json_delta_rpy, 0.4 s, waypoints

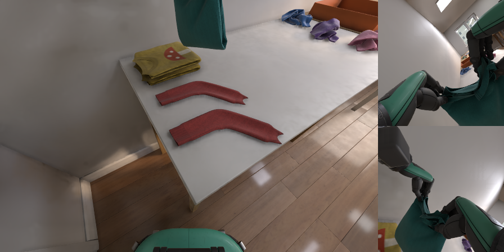R 691 -35 1044, 64 -7 -77, 76 -7 64, 3, tips 13 34 125, 22 53 126, 1 51 127, -13 47 122, -28 49 110. L 794 32 1044, 44 -48 -76, -52 56 -65, 0, tips 16 -37 126, 22 -53 126, 1 -51 126, -12 -47 122, -28 -49 109. Base. Head 0 32. Camera 246 0 1085, 59 0 -81, 0 -100 0

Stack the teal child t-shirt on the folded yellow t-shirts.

{"right": {"position": {"x": 38.9, "y": 23.8, "z": -11.9}, "rotation": {"roll": 0.7, "pitch": 4.5, "yaw": -0.9}, "grip": 0.00, "thumb": {"thumb_x": 6.1, "thumb_y": 40.1, "thumb_z": -19.5}, "index": {"index_x": -2.4, "index_y": -20.3, "index_z": -9.9}, "middle": {"middle_x": 4.4, "middle_y": -13.1, "middle_z": -6.9}, "ring": {"ring_x": 0.2, "ring_y": 0.0, "ring_z": 0.1}, "little": {"little_x": -0.1, "little_y": 0.9, "little_z": 0.0}}, "left": {"position": {"x": 34.4, "y": 30.1, "z": 10.1}, "rotation": {"roll": 1.9, "pitch": 1.7, "yaw": 1.5}, "thumb": {"thumb_x": 3.7, "thumb_y": -39.9, "thumb_z": -20.9}, "index": {"index_x": -3.2, "index_y": 24.0, "index_z": -11.5}, "middle": {"middle_x": 3.4, "middle_y": 10.8, "middle_z": -5.8}, "ring": {"ring_x": 0.0, "ring_y": -0.7, "ring_z": -0.1}, "little": {"little_x": -0.2, "little_y": -0.7, "little_z": 0.0}}, "base": {"forward": -0.1, "left": -0.1, "turn_left": 0.0}}
